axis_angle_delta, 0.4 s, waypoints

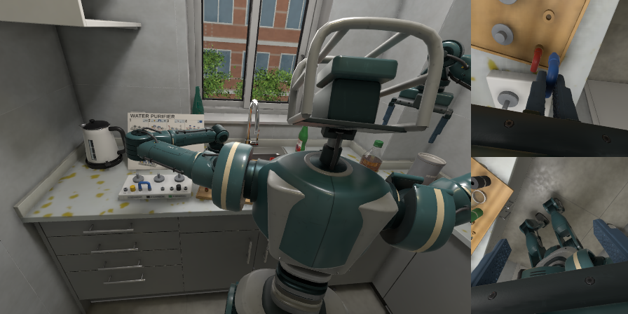R 281 -249 459, 0 0 -100, -47 -88 -1, 110. L 337 386 118, -4 20 -98, -97 -24 0, 11. Base. Camera -428 116 686, 85 17 -50, 24 -97 7

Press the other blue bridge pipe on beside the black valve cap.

right position: 0.0 0.0 0.0
left position: -4.0 14.1 0.7; rotation: 0.12 0.01 0.99 5.4; gripper: 0.0
base: 0.0 0.0 0.0
